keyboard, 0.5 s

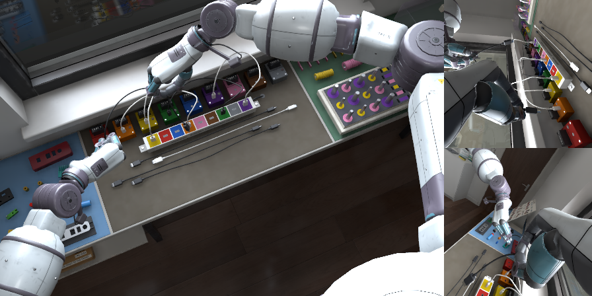R -151 983 539, -25 96 -12, -87 -27 -41, 0, tips 24 49 134, 28 65 136, 9 56 79. L -327 1107 457, -24 61 76, -90 15 -40, 0, tips 22 -47 155, 25 -67 156, 9 -56 79. Base. Camera 1299, 0 93 37, 100 0 0

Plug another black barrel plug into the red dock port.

R> a74 f18 s6 k1 j3 L> a53 f57 w55
